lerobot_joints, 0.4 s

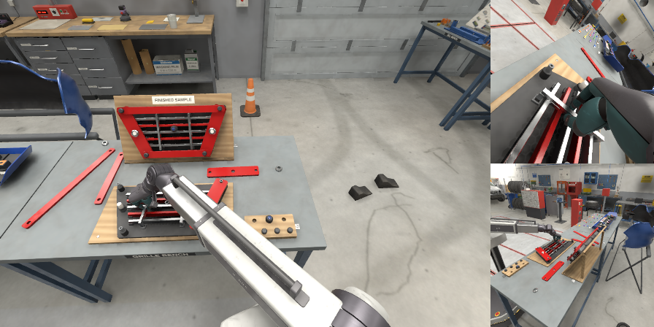R joints -42 83 158 29 -56 -56, 522 539 47, 6 1 -100, 5 100 1, 0, tips 16 40 121, 16 60 122, 7 32 70, -8 29 64, -17 31 56. Torso joints 695. Base. Head -3 47. Camera 32 168 803, 68 -4 -73, -5 -100 0
{"j1.pos": -42.1, "j2.pos": 83.1, "j3.pos": 158.0, "j4.pos": 28.7, "j5.pos": -56.0, "j6.pos": -56.4, "grip.pos": 0, "thumb_x.pos": 16.2, "thumb_y.pos": 39.7, "thumb_z.pos": 121.1, "index_x.pos": 16.5, "index_y.pos": 59.6, "index_z.pos": 121.8, "middle_x.pos": 6.6, "middle_y.pos": 32.1, "middle_z.pos": 69.7, "ring_x.pos": -7.6, "ring_y.pos": 29.0, "ring_z.pos": 64.1, "little_x.pos": -16.8, "little_y.pos": 30.7, "little_z.pos": 56.4, "t1.pos": 695.1, "forward.pos": 0.0, "left.pos": 0.0, "turn_left.pos": 0.0, "pan.pos": -3.0, "tilt.pos": 46.9}

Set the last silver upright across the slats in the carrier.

{"j1.pos": -42.1, "j2.pos": 83.5, "j3.pos": 158.2, "j4.pos": 28.5, "j5.pos": -56.5, "j6.pos": -56.1, "grip.pos": 0, "thumb_x.pos": 17.4, "thumb_y.pos": 50.0, "thumb_z.pos": 117.9, "index_x.pos": 18.1, "index_y.pos": 48.8, "index_z.pos": 118.8, "middle_x.pos": 6.6, "middle_y.pos": 31.8, "middle_z.pos": 70.2, "ring_x.pos": -8.0, "ring_y.pos": 28.9, "ring_z.pos": 63.2, "little_x.pos": -16.3, "little_y.pos": 30.7, "little_z.pos": 57.5, "t1.pos": 694.9, "forward.pos": 0.1, "left.pos": 0.2, "turn_left.pos": 0.0, "pan.pos": -3.1, "tilt.pos": 46.9}
